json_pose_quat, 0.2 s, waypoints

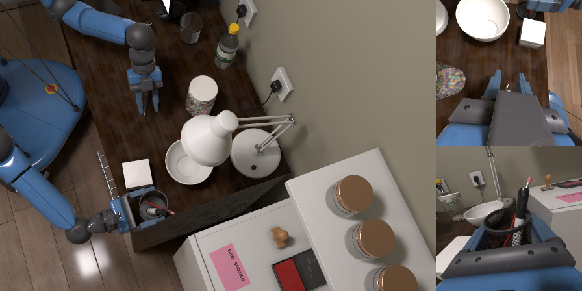R 744 -223 73, 71 70 -5, 70 -71 0, 81. L 596 27 115, 36 -49 -79, -80 -60 0, 36. Camera 820 -470 1384, 1 35 -94, 91 39 16
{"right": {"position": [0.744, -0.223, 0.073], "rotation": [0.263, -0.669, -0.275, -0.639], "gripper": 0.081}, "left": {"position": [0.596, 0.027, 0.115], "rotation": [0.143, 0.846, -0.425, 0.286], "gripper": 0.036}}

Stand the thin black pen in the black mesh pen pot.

{"right": {"position": [0.743, -0.223, 0.071], "gripper": 0.075}, "left": {"position": [0.571, 0.081, 0.105], "rotation": [0.149, 0.826, -0.480, 0.256]}}
